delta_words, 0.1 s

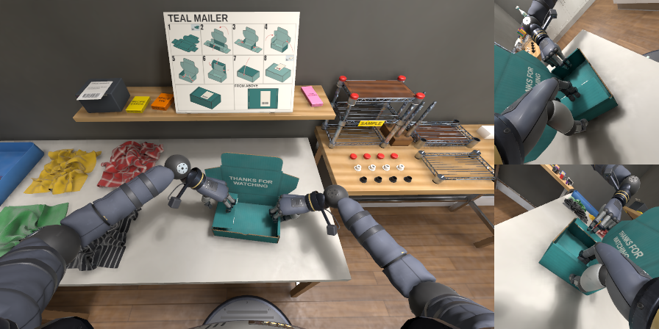R 117 693 312, -29 96 3, -95 -30 4, 6, tips 15 37 124, 23 58 124, 6 58 123, -10 44 56, -22 42 50. L -102 644 336, -1 100 1, -99 -2 11, 49, tips 15 -16 124, 24 -81 125, 6 -80 125, -10 -40 66, -21 -39 60. Base. Head 0 50. Camera 735, 0 77 64, 100 0 0

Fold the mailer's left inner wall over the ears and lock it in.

R right 2 down 8 near 1 tipnear 1 close 6t499509497i499494498m500497498r500499499l500500500 L right 1 down 1 away 1 tipaway 0 open 1t500500500i500501500m500499500r500500500l500500499 B500500500 E499499
